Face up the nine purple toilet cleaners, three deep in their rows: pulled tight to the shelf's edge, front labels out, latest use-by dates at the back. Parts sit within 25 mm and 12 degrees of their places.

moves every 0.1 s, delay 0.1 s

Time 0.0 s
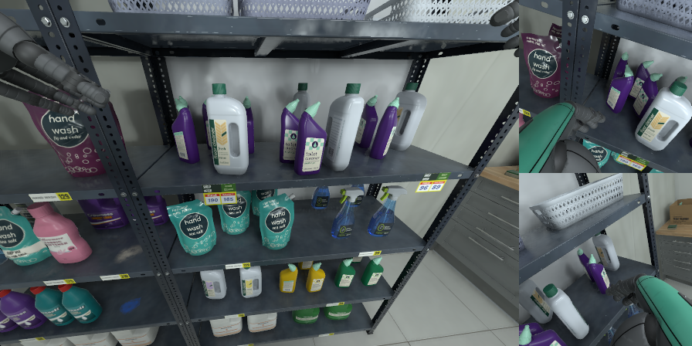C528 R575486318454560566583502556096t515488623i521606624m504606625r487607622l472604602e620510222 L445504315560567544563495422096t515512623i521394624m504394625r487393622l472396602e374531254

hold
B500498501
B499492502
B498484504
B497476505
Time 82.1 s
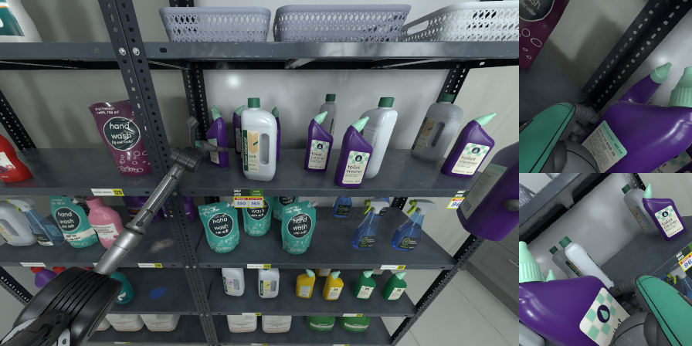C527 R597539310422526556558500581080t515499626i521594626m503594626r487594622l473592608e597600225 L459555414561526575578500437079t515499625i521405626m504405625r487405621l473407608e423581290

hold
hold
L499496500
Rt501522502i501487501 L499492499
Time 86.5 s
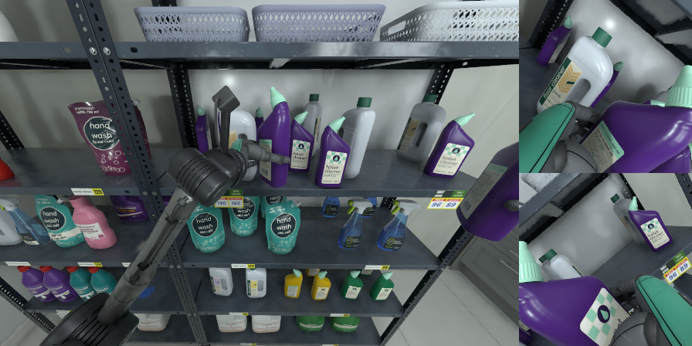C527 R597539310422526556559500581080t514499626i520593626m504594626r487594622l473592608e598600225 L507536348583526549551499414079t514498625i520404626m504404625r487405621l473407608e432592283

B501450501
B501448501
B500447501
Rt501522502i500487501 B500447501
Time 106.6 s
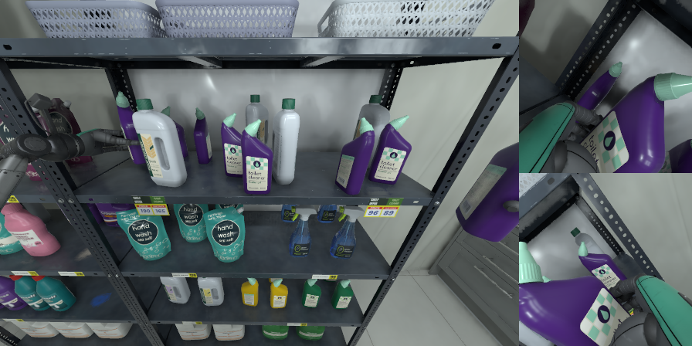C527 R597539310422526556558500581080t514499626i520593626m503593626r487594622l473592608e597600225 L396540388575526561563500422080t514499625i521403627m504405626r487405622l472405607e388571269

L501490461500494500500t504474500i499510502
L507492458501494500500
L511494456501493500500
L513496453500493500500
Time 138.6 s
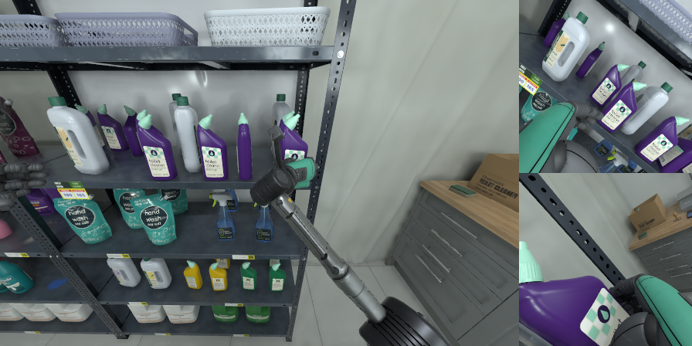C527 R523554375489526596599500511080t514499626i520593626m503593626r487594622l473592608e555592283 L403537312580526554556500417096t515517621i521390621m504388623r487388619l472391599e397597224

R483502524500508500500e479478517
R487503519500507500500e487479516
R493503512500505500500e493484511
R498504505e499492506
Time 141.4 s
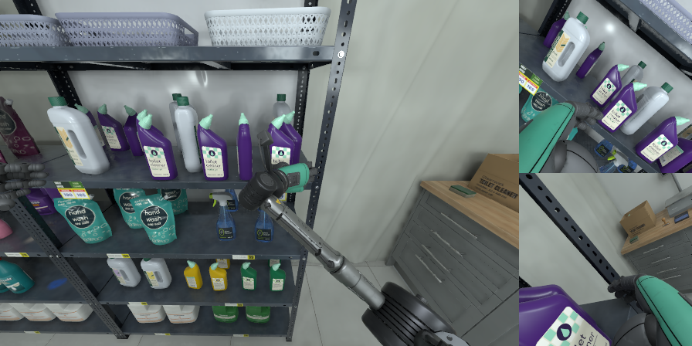C527 R521557371495527596600500505096t516483620i521611622m504611623r487612619l474603603e558589286 L403537312580526554556500417096t515517621i521390621m504388623r487388619l472391599e397597224

R505496497500498500500 L503503505500499500500t500498500m500501500r500502502l500503502
R514490493500495500500 L507509515499497501500t500493502i500502501m500502501
R523485489500492500500 L513515526499495501500t500498501i500501501m500502501r500501501l500502501
R530481487500490500500 L518518535499494502500t500497501m500501500r500501500
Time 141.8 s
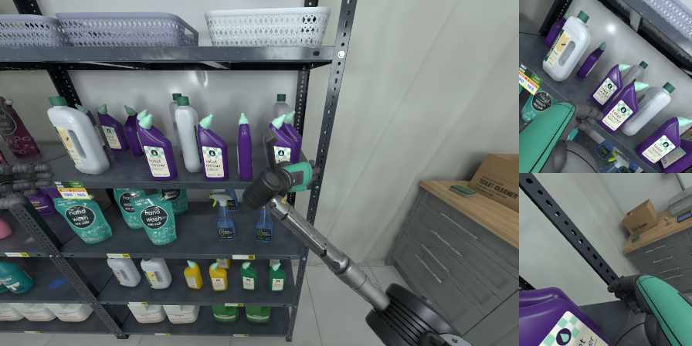C527 R523555370492527596600500508096t516483620i521611622m504611623r487612619l474603603e562589285 L404539315579526556558500418096t515515621i521390622m504389623r487389620l472394601e398598224

R535479486500488500500e539502487 L522519541498492502500t500490502i500505501m500503500
R538478486500486500500e544500484 L524519545499490502500t500501500i500502501m500501501
R541479485500485500500e546500478 L526517545500489500500t500497501i500504502m500502501
R545480484500484500500e547499471 L529513544501488499500t500494501i500505502m500503501
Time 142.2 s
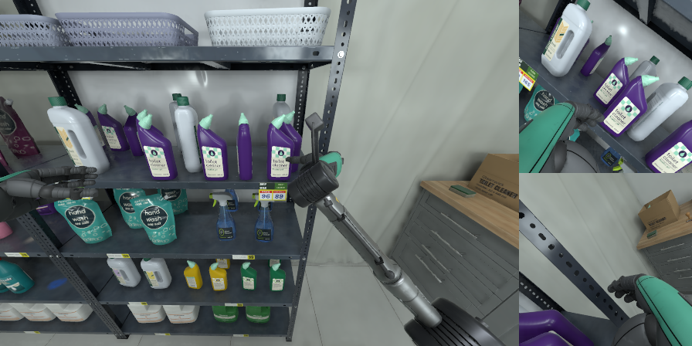C527 R537546364475527593597500525096t516483620i521611622m504611623r487612619l473604602e577590280 L412547332572529563566500425096t516508623i521394623m504392624r487390620l472397603e396597226

R548483483501483500500e549498462 L532507542502485498500t500504499i500499500m500499500l499496498
R549488482501482500500 L536503538503483498500e514508545
R550493480500482501500 L540501533503481498500
R549496477500483501500 L541500528503481499500
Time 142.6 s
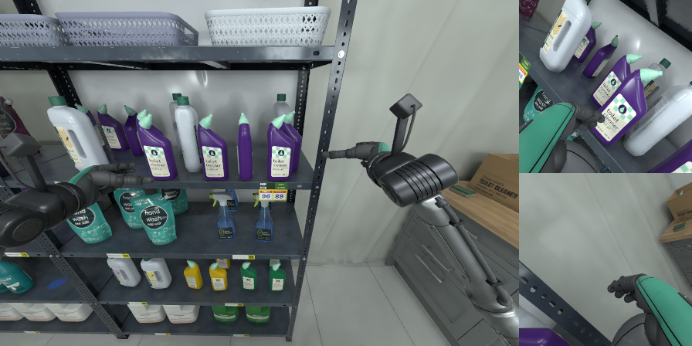C527 R556540357453527584587500549096t516483620i521611622m504612623r487612619l473604602e598590264 L425551351558526577580500440096t515511623i521393624m504392624r487390620l472395602e398598240

R546498472500485501500 L541502526502481499500
R541498467501487500500 L540505525500481500500l500499499
R537498463501488500500 L538507524499482501500e543501542
R534499460500490500500e489515468 L534510522498484501500l500498499e539497535
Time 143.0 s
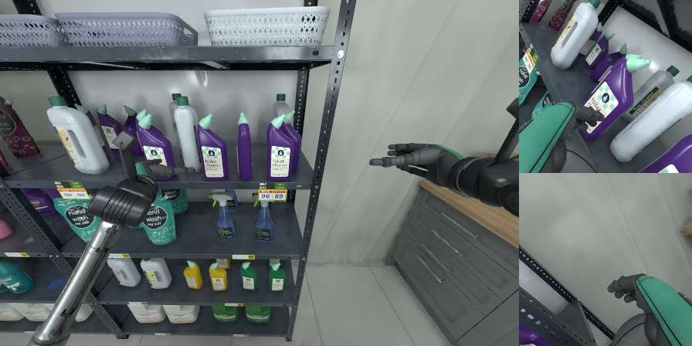C527 R574539345435526571574500568096t516483620i521611622m504612623r487612619l473604602e607590241 L441552363535523591593499464096t515515622i521392623m504391624r487390620l472394601e414602261

R532499458500492500500e485516476 L528509518498487501500l500498499e534495527
R529500457500493501500e485514480 L522506514499490501500e528495521
R526500457500494501500 L513503509499493500500
R524501460500494500500 L505501504
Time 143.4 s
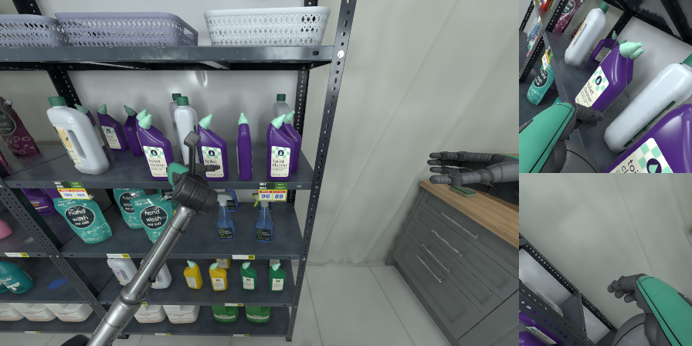C527 R588538327426526563565500576096t516483620i521611622m504612623r487612619l473604602e602596229 L453555371516526595599500483096t515515622i521392623m504391624r487390620l472394601e429600273

R520500466500495500500
R515500473499496501500 L499500500500500500500
R510501482499497501500
hold
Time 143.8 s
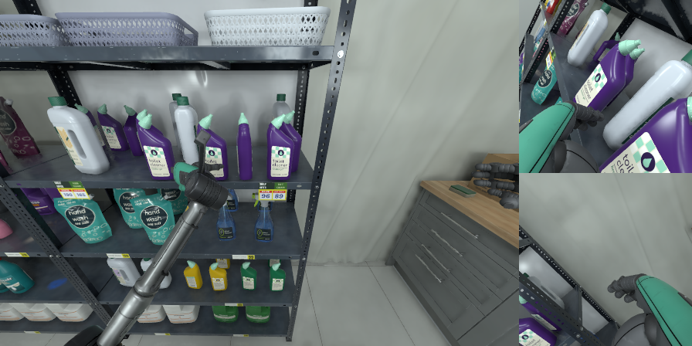C527 R596538312422526558560500580096t516483620i521611622m504612623r487612619l473604602e598599225 L455555372513526596599500486096t515515622i521392623m504391624r487390620l472393601e431599275

hold
hold
hold
hold
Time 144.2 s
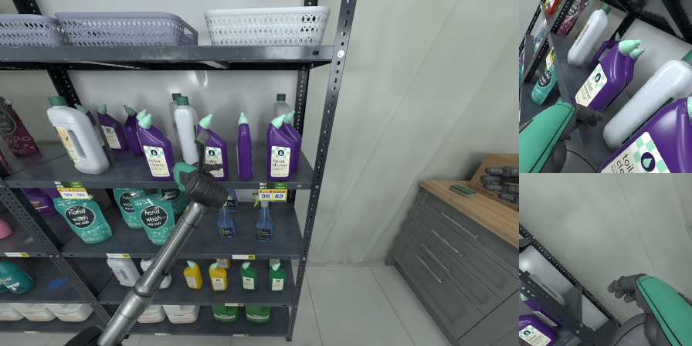C527 R598538310421526556558500581096t516483620i521611622m504612623r487612619l473605602e598599225 L455555372513526596599500486096t515515622i521392623m504391624r487390620l472393601e431599275

hold
L499500500
hold
Rl499503498
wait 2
L506499503500497500500e504495507
L512499507500493500500e509490515
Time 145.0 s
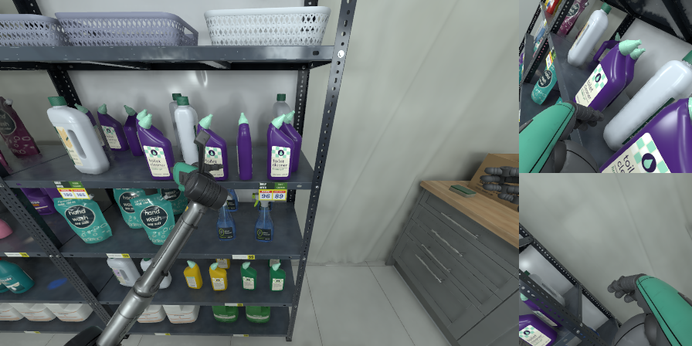C527 R598538310421526556558500581096t516483620i521611622m504612623r487612619l473605601e598599225 L454555372513526596599500486096t515515622i521392623m504391624r487390620l472393601e431600274

R500500501 L516499512500491500500e513485521
L517499516500490500500e519484521
L513498520500492500500e519485518
L507499522500495501500
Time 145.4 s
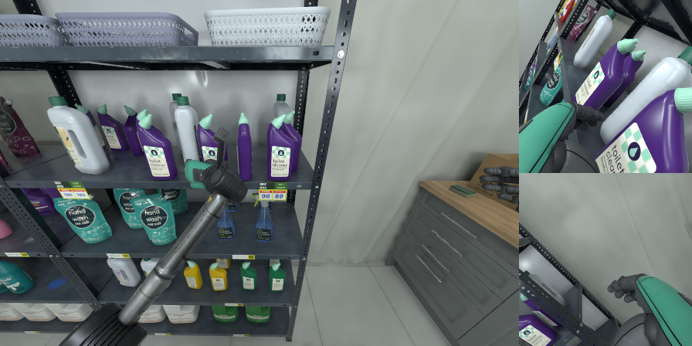C527 R597538310421526556558500581096t516483620i521611622m504612623r487612619l473606601e598599225 L460555377501526596600500499096t515515622i521392623m504391624r487390620l472393601e437594282

L502500519
Rl499502498 L499500515
L498500508
hold
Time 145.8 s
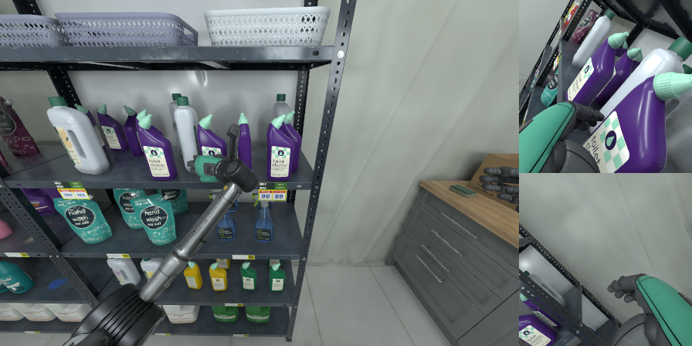C527 R597539310421526556558500581096t516483620i521611622m504612623r487612619l473606601e598599225 L462555385497526596600501503096t515515622i521392623m504391624r487390620l472393601e441590287

Rl500502499
hold
Lt500497501i500504501m500503501r500502501l500504502
Rl499503498 L500499501501500499500t500492502i500510502m500509501r500508501l500508504
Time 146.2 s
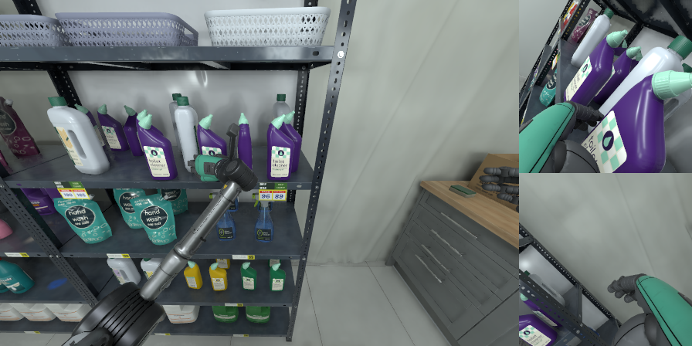C527 R597539310421526556558500581096t515483620i521611622m504612623r487612619l473606601e598599225 L461555386497526596600501503096t515515622i521392623m504391624r487390620l472393601e441590287

Lt500489502i500512502m500512501r500512501l500509505
L500500501i500509501m500511501r500511501l500504503
L500500501i500510500m500512500r500512500l500502501
Li500504500m500510500r500506500l500505502
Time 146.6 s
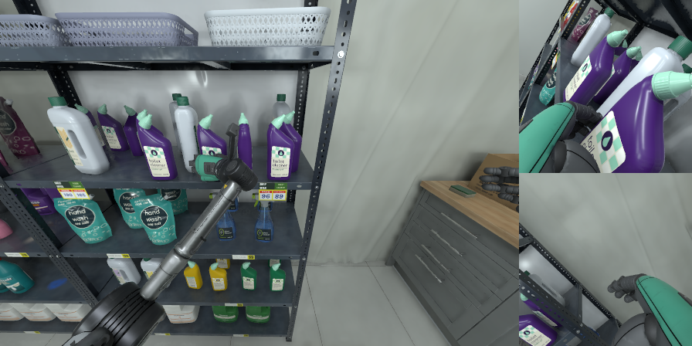C527 R597539310421526556558500581096t515483620i521611622m504612623r487612619l472609599e598599225 L462555386497525597600500503086t516505624i521404626m504402625r488402621l472402605e442590287

Li500498500m500500499r500505500l500505502
Lt500485502i500502501m500499500r500501500l500503501
Lt500473501i500510501m500502500r500503500
Lt501465500i500516500m500507500r500505500
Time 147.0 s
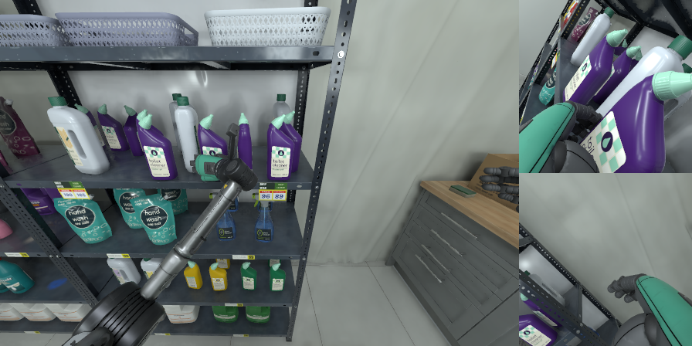C527 R597539310421526556558500581096t515483620i521611622m504612623r487612619l472609599e598599225 L462555386497525597600500503083t515505624i521406626m504406625r487407621l473410609e442590287

Lt501469499m500509499
Lt501469499i500516500m500510500l499498499
Lm500509500r500507501
hold
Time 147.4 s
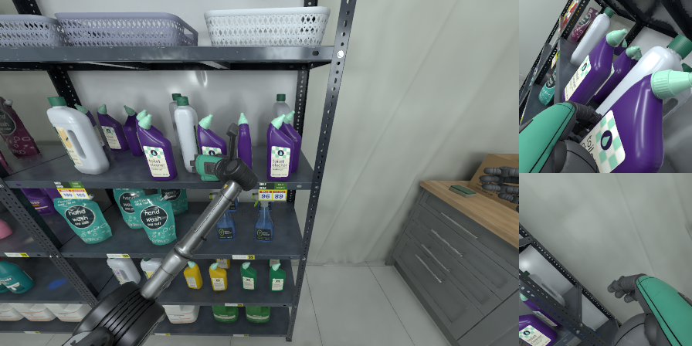C527 R597539310421526556558501581096t515483620i521611622m504612623r487612619l472609599e598599225 L462555386497525597600500503078t516501625i521408626m504407625r487407621l473412609e442589287

R499500500
R493505504500496500500 L499497500
R485511509500492499500 L500493499
R478517515500488499500 L502488492500504500500
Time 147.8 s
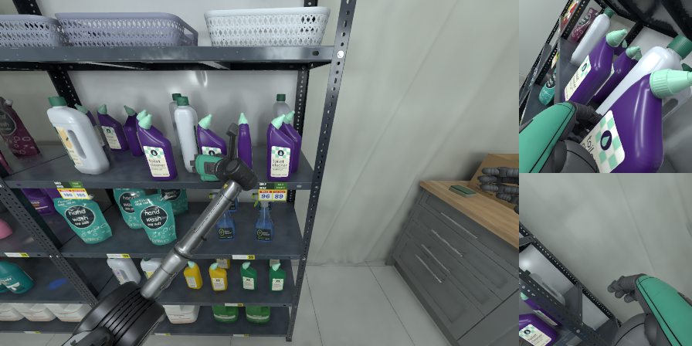C527 R596539311420526555557501582096t515483620i521611622m504612623r487612619l472609599e598600225 L462555386497526597600500503078t516501625i521408626m504407625r487407622l473413610e442589287

R473520519500485500500 L505483482501508500500r501505500
R470519520500483500500 L509479475501510500500
R468516520500482500500 L513477473500512500500e486501498
R468511521500482500500 L519477473500513500500e483495503
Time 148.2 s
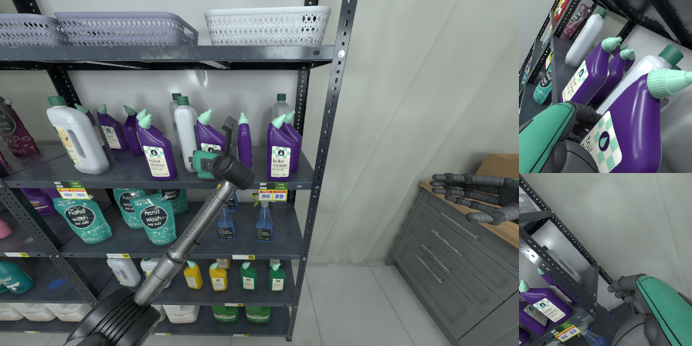C527 R585547318411526536538500593096t515483620i521611622m504612623r487612619l472609599e597601227 L464549380506525597600500494078t514501624i520408626m504407625r487407622l473413610e440591285

R467507523500482500500 L524478475500514500500e491495504
R467503523500483500500 L531480476500515500500e501498502
R468500522500483500500 L536482474500517500500e507500501
R468499522500483499500 L541486472500518500500e509502500
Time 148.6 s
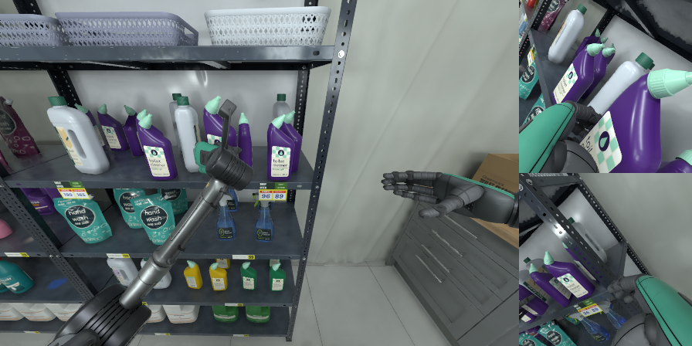C527 R570551326404526511512500599096t515483620i521611622m504612623r487612619l472609599e600598237 L475540369526526593596500473078t514501624i520408626m504407625r487407622l473413610e436590286

R467499522500482499500 L542491471500519500500e508503499
R467498522501482500500 L543495472500519500500e499498502
R467498522501483500500 L543497472500519500500e492492506
R468499521500484500500 L542499472500519500500e486486510
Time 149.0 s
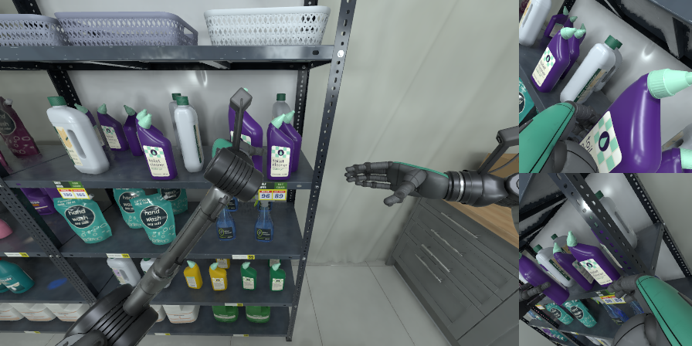C527 R556551335405526485484500599096t515483620i521611622m504612623r487612619l472609599e601592253 L493536357550526583586500448078t514501624i520408626m504407625r487407622l473413610e438590287

R470499519500486500500 L542499473500519499500t504470499e488485511
R476499515500489500500 L540499474500519499500e490483511
R482499511500491500500 L537499476499517500500e497488508
R490499506 L531498480500514500500e503494505
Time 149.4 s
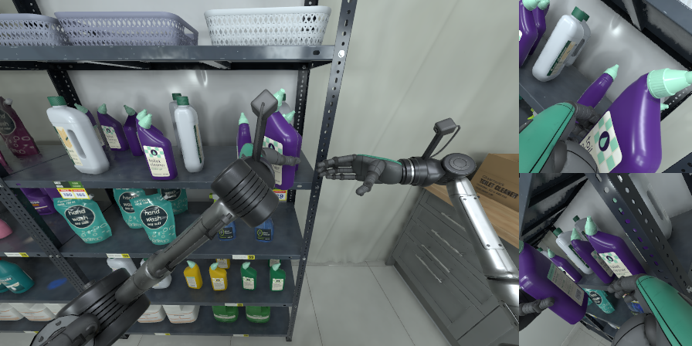C527 R544551342410526464463500593096t515483620i521611622m504612623r487612619l472609599e597588267 L512537344571525566568500427078t515501625i520408626m504407625r487407622l473413610e434584290

L524498485500511500500e502494504
R500499499501500500500 L513499491500506500500e499495504
hold
hold
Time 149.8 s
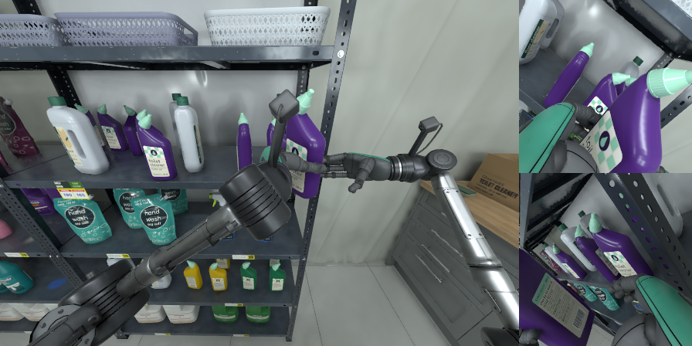C527 R541551344412526460459500591096t515483620i521611622m504612623r487612619l472609599e595586271 L523537337580526554556500417078t515501625i520408626m504407625r487407622l473413610e435581293

hold
hold
L500498499
R501500499
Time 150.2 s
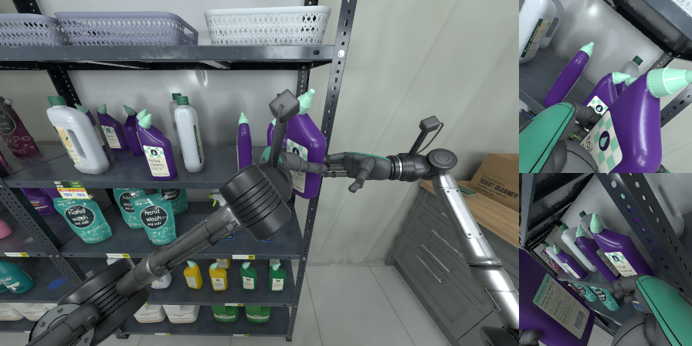C527 R541551344412526460459499591096t515483620i521611622m504612623r487612619l472609599e595586271 L523537337580525554556500417078t515501625i520408626m504407625r487407622l473413610e435581292

hold
hold
R500499499
hold
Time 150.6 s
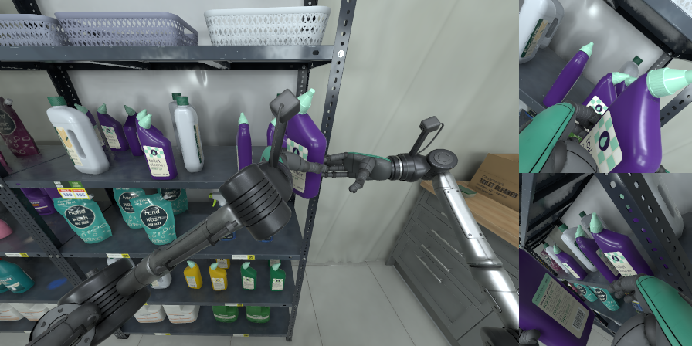C527 R542551344412526460459499591096t515483620i521611622m504612623r487612619l472609599e595586271 L523537337580526554556500417078t515501625i520408626m504407625r487407622l473412610e435581293

hold
R507494494500504500500 L491501502500497500500
R516487488499509500500 L482503505500493500500
R524481482499513500500 L474498508500488500500t501470499i499515500r501506500
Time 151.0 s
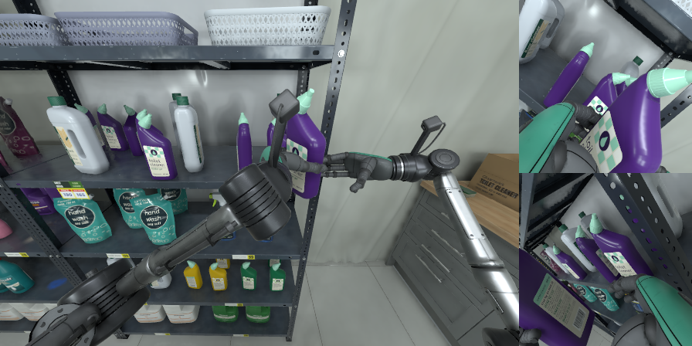C527 R543550343411526462461499592096t515483620i521611622m504612623r487612619l472609599e596587269 L522537338579526555557500418078t516501625i520408626m504407625r487407622l473412610e434581292

R530479478500515500500 L469491509500484500500e496492504
R533481476500517500500 L462483512500484500500e492488506
R533484476500518500500 L456479514500487500500e486489504
R532490477500517500500 L452476514500491500500e481490502
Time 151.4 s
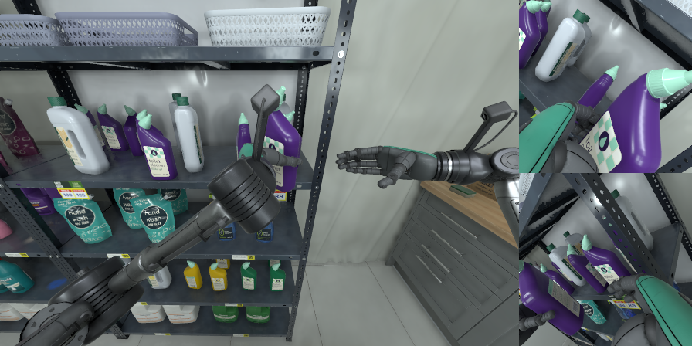C527 R555542336405526483482500598096t515483620i521611622m504612623r487612619l472609599e604588257 L508535343567525570572500431078t515501624i520408625m503407625r487407621l473412610e431580293

R531494477500517500500 L451474514500494500500e478491500
R531497477500517500500 L450476513e473492496
R532499476500517500500 L449479512
R533501476500517500500 L447484511500501500500
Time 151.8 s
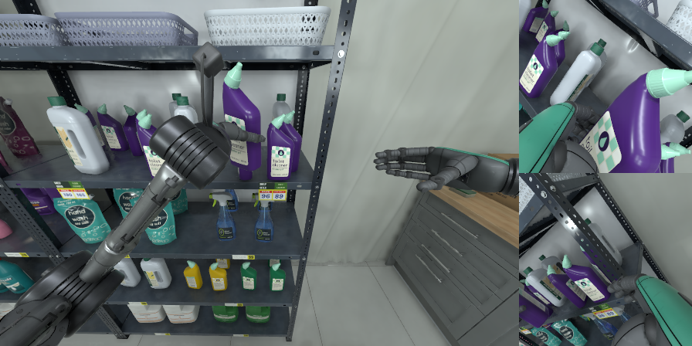C527 R569539327404526509509500600096t515483620i521611622m504612623r487612619l472609599e606591243 L487525350560526576578499438078t515501624i520408625m503407625r487407621l473412609e422576292

R533501477500518501500 L446487510500502500500
R532500477500518501500 L445492510e466504477
R532500477499517500500 L445496511500501500500e467504475
R530501479499516500500 L445501511e470507472
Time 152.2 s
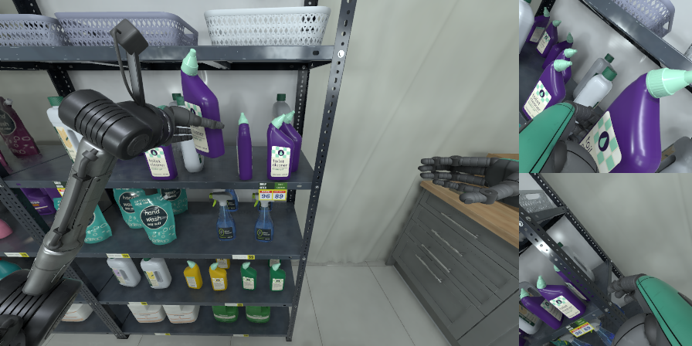C527 R583539318410526535536500593096t515483620i521611622m504612623r487612619l472609599e602597232 L465520355562526574577499436078t515501624i520408625m503407625r487407621l473411609e408577285

R527501482500514500500 L446505511501499500500e475508472
R522500485500511501500 L447508511501496500500e480508472
R517501488500509501500 L449512511500495500500e484508474
R509500494500505500500 L451515511500493501500e488508476
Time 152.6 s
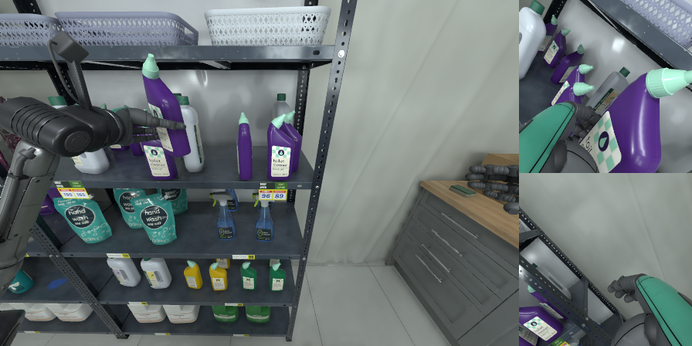C527 R595539311419526553555500584096t515483620i521611622m504612623r487612619l472609599e598599226 L442522360561526575578500437078t515501624i520408625m503407625r487407621l473411609e397580273

R503501498 L453519511500491501500e492509479
L457519510500490500500e495509482
L461520510500489500500e498509485
L464520509500488500500e500509488
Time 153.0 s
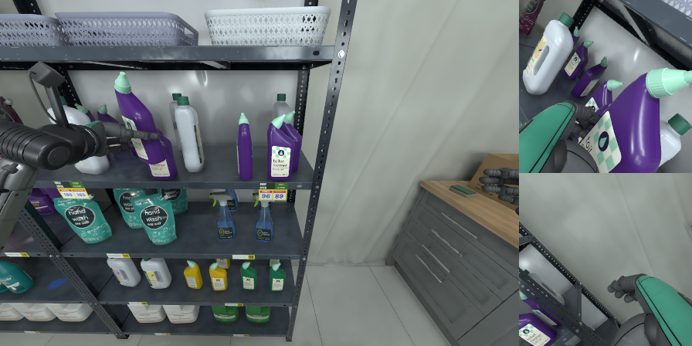C527 R597539310422526556559500581096t515483620i521611622m504612623r487612619l472609599e597600225 L421530365552526581584500446078t514501624i520408625m503407625r487407621l473411609e393584263

L466521509500488500500e502508490
L467523509500487500500e504509493
L467524510500485500500e507509496
L471526511500485500500e509510499
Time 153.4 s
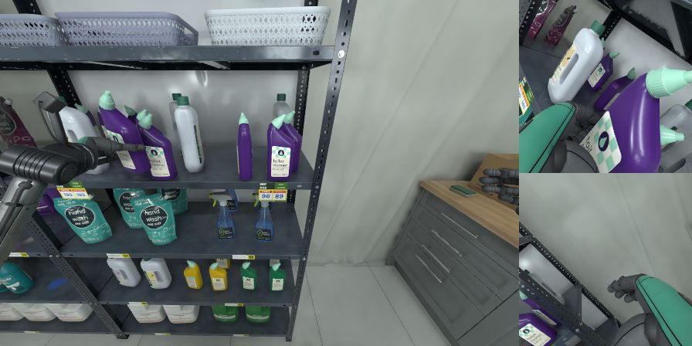C527 R597539310422526556558500581096t515483620i521611622m504612623r487612619l472609599e597600225 L405540370537526589592500462078t515501624i520408625m503407625r487407621l473411609e394588259

L476524512500486500500e510508502
L481519512500488500500
L484509510500491500500
L491503506
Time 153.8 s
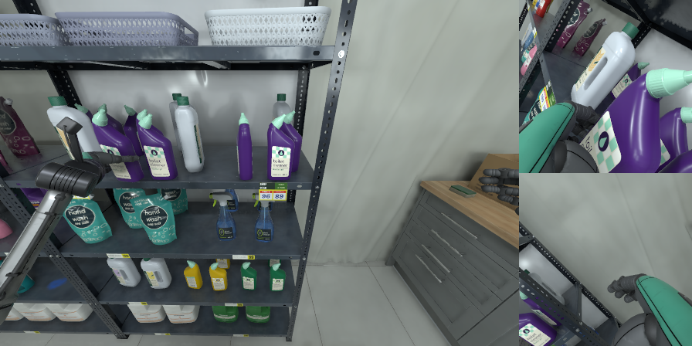C527 R597539310422526556558500581096t515483620i521611622m504612623r487612619l472609599e597600225 L393550376518526595598500481078t514500624i520408625m503407625r487407621l473411609e398591259

Lt503471499i501516500
hold
hold
hold
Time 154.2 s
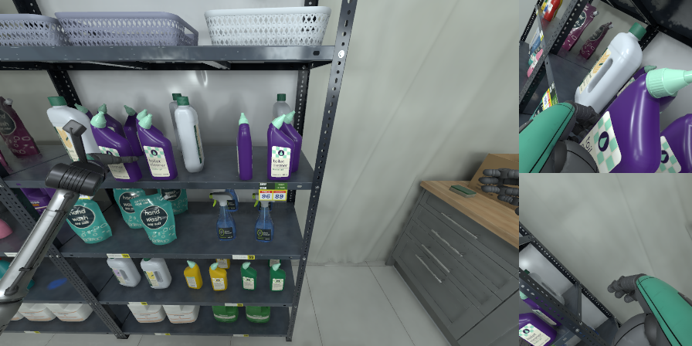C527 R597539310422526556558500581096t515483620i521611622m504612623r487612619l472609599e597600225 L390552378515526595599500485078t515501624i520408625m503407625r487407621l473411609e398591260

hold
L502498499
hold
hold
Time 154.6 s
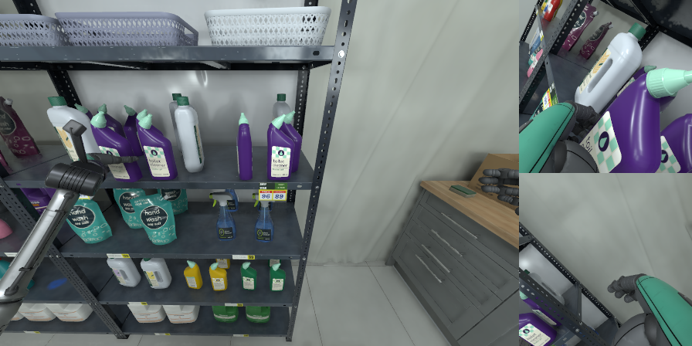C527 R597539310422526556558500581096t515483620i521611622m504612623r487612619l472609599e597600225 L391552378515526595599500485078t515501624i520409625m504407625r487407621l473411609e398591260

L500498499
hold
L499498500500499500500
L493498507500497500500
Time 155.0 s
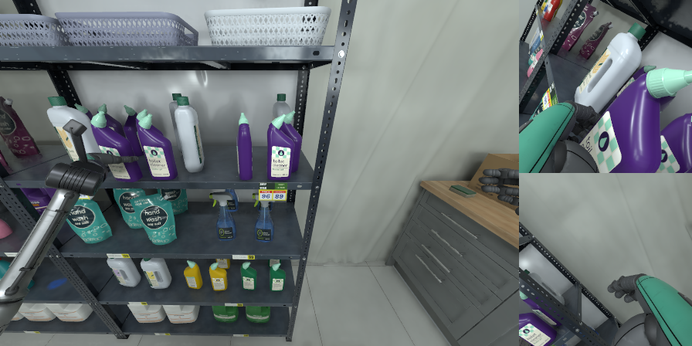C527 R597539310422526556558500581096t515483620i521611622m504612623r487612619l472609599e597600225 L391552378515526595599500485078t515501624i520409625m504407625r487407621l473411609e399591261

L487499515500495500500
L484500521500493501500
L484503522500493501500
L488504518500494500500
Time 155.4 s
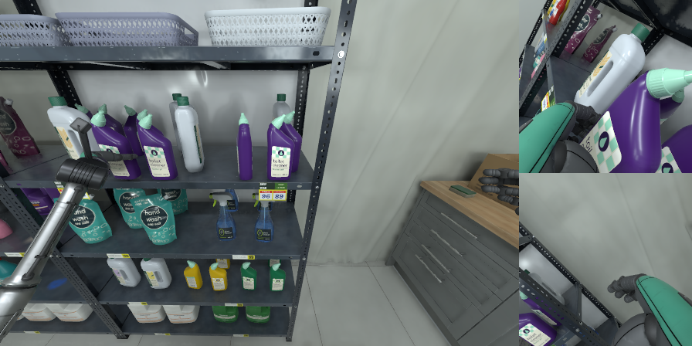C527 R597539310422526556558500581096t515483620i521611622m504612623r487612619l472609599e597600225 L386552384508526596600500491078t515501624i520409625m504407625r487407621l473411609e401590266

L493505512500495500500e504496510
L497505505
L499505500
hold
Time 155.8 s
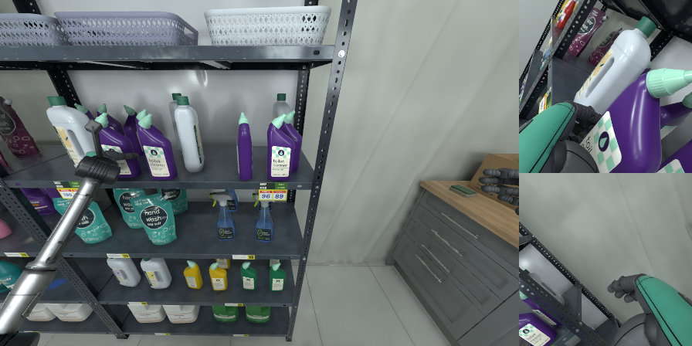C527 R597539310422526556558501581096t515483620i521611622m504612623r487612619l472609599e597600225 L382555390502526596600500498078t515501624i520409625m504407625r487407621l473411609e403588270

hold
hold
hold
L500501499t501478501i500512501m500506500r500504500
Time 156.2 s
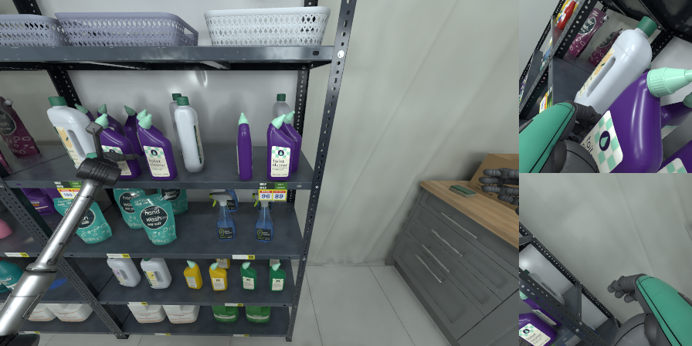C527 R597539310422526556558500581096t515483620i521611622m504612623r487612619l472609599e597600225 L382555390502526597600501498078t516501624i521409625m504407625r487407621l473411609e403588270

Lt500492501i500504501m500502500r500501500l500499500
L499501498t499500500i500499500m500499500r500499500
L499501498t499501500i500499500m500498500r500498500
L499500498t499501500i500498500m500498500r500498500l500498499
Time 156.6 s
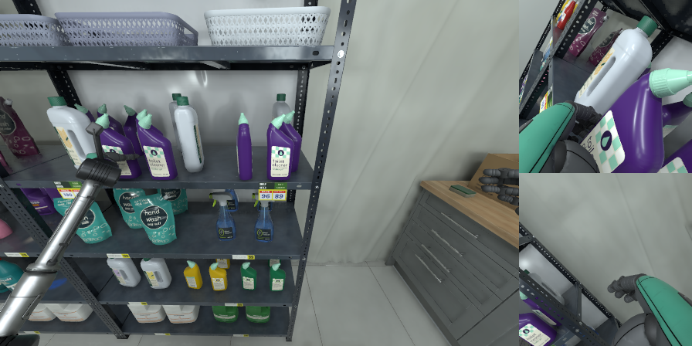C527 R597539310422526556558500581096t515483620i521611622m504612623r487612619l472609599e597600225 L382555389502526596600501498081t517503624i521408626m504407625r488407621l473410609e402588270

L499499497t500501500i500498500m500498500r500497500l500497499
L500495489t500504500i500493500m500494500r500493500l500493497
L500489480t499510498i500489499m500489500r500491500l500488495
L499483471501501500500t499513495i500486495m500485497r500487498l499485492
